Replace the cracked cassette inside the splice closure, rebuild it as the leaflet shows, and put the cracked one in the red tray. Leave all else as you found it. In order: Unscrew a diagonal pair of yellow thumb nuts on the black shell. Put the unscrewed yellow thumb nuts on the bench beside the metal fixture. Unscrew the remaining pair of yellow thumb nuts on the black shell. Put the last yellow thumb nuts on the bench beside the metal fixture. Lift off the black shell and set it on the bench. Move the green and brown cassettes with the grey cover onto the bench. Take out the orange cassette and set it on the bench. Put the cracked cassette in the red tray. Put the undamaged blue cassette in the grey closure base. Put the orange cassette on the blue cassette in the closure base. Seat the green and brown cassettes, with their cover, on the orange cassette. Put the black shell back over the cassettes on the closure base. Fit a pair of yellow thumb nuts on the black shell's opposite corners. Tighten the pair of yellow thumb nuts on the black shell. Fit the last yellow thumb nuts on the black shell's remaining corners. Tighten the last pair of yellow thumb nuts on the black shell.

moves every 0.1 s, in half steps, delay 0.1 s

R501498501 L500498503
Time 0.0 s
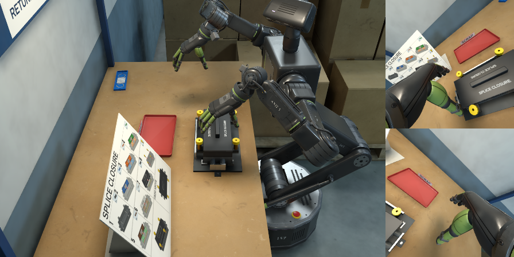C538 R495692589500600501400500497096t515488623i521606624m504606625r487607622l472604602e520663664 L520704510501600500600499503096t515512623i521394624m504394625r487393622l472396602e593695468

B499503500
B496510498
B491519497
B487529495
B484538494
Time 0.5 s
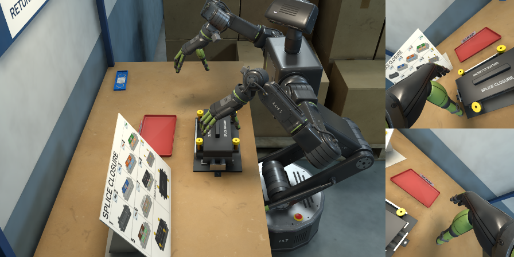C538 R498692585501600500400501498096t515488623i521606624m504606625r487607622l472604602e522663660 L521704505501600499600499503096t515512623i521394624m504394625r487393622l472396602e594695464

B481546493
B478552492
B477555492
B476558491
B475559491
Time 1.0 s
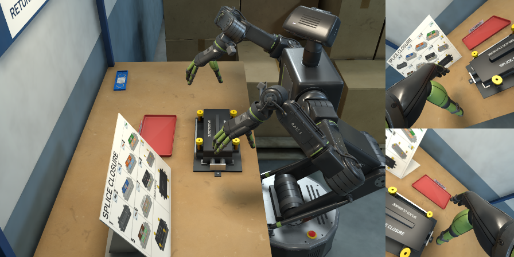C538 R511692557500600501400500501096t515488623i521606624m504606625r487607622l472604602e538663631 L532704477501600500600499499096t515512623i521394624m504394625r487393622l472396602e604695433

B475558491
B476555491
B478551492
B481546493
B484538494
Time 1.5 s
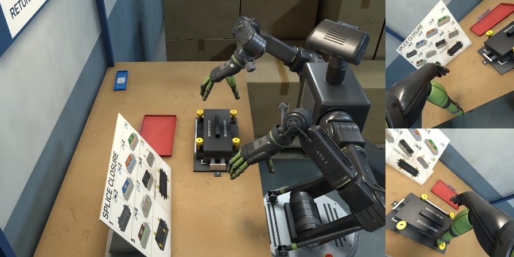C538 R523692531500600501400500504096t515488623i521606624m504606625r487607622l472604602e553663605 L542704451501600500600499496096t515512623i521394624m504394625r487393622l472396602e612695404

R497500506 L499498504 B487530495
B491521497
B495511498
hold
hold
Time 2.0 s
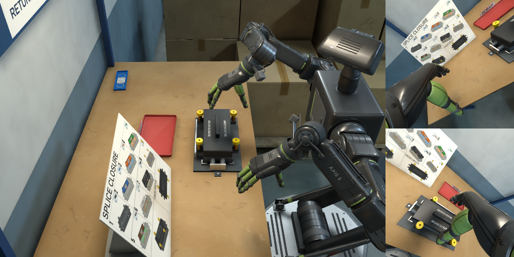C538 R527692523500600501400500505096t515488623i521606624m504606625r487607622l472604602e557663596 L545704442501600500600499495096t515512623i521394624m504394625r487393622l472396602e614695395

hold
hold
hold
hold
hold
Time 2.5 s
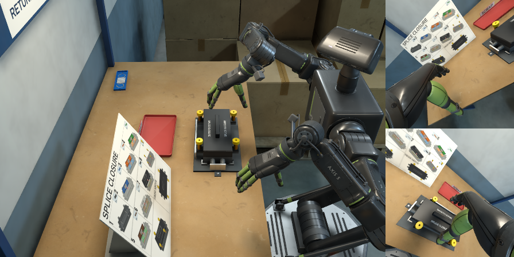C538 R527692523500600501400500505096t515488623i521606624m504606625r487607622l472604602e557663595 L545705442501600500600499495096t515512623i521394624m504394625r487393622l472396602e614696395

hold
Lm500501500
Li498500500m500515500r500508501l500501501
Li496500500m500547485r500538496l502520507
Li495500500m501555465r502563471l505552498
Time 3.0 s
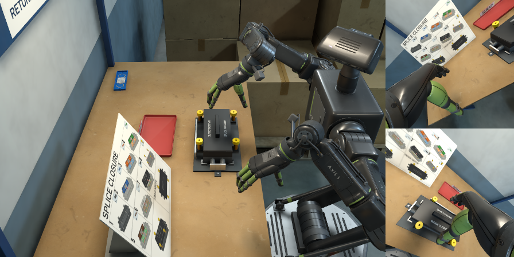C538 R527692523500600501400500505096t515488623i521606624m504606625r487607622l472604602e557663595 L545704442501600500600499495093t515512623i519394624m504415624r487407623l472401605e614695395

R501498501 Lm502541453r502553450l507562471
Li498500500m502517464r502526452l505541452
Lm501505483r501505473l502514462
Ll500500483
hold
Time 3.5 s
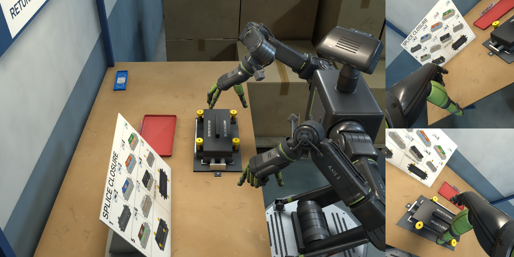C538 R527692523500600501400500505096t515488623i521606624m504606625r487607622l472604602e557663595 L545704442501600500600499495072t515512623i516395624m506456575r490460568l478462562e614695395

Rm500499500 Lm500500499r500499499l500499498
Ri498500500m500485500r500492501l500499501 Lr500499499l501499499
Ri496500500m500453485r500462496l502480507 Ll501499499
Ri495500500m501445465r502437471l505448498
Rm502458453r502447450l507438471
Ri498500500m502483464r502474452l505459452
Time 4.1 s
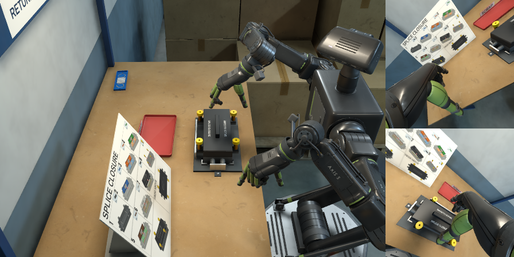C538 R527692523500600501400500505076t515488623i517605624m505553601r488553606l475565607e557663595 L545704442501600500600499495072t515512623i515395624m506456574r490460566l479461560e614695395

Rm501495483r501496473l502486462
Rm501499495l500500483
hold
Rm500500499r500500499l500501498
R503500500499500499500r500500499l501501499
R506504497494502494500l501501499
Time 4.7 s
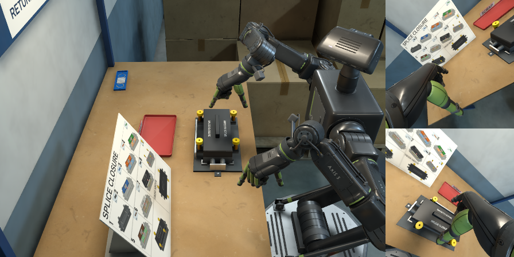C538 R527692523501600501400500505072t515488623i515605624m506544574r490540567l478539561e557663595 L545704442501600500600499495072t515512623i515395624m506456574r490460566l479461560e614695395

R510506493490504493500e501498501
R513508490486506489500e503494503
R517508486483508486500e503496503
R521510481479510482500e503498503
R527510479476512476500e501498504
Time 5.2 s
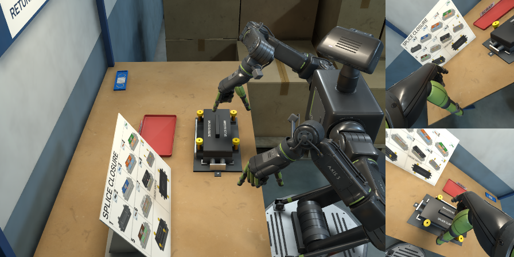C538 R531694519510599488401511510072t515488623i515606624m506544574r490540566l479539560e558663596 L545704442501600500600499495072t515512623i515395624m506456574r490460566l479461560e614695395

R529508476473516473500e503496506
R532506473470520468500e503496506
R538504470469524464500e503498508
R542498468466530458500e504498510
R544492467464534454500e504498510
